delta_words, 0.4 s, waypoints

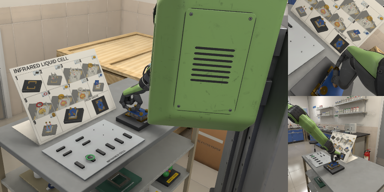R -19 613 1149, 1 100 -1, -90 1 43, 2, tips 17 34 106, 18 59 108, 6 44 69, -10 42 62. Base. Camera 658, 3 42 91, 100 -7 0

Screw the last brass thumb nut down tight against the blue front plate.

R right 0 tipaway 0 open 5t499497500i503504500m500500500r500500500 B500500500
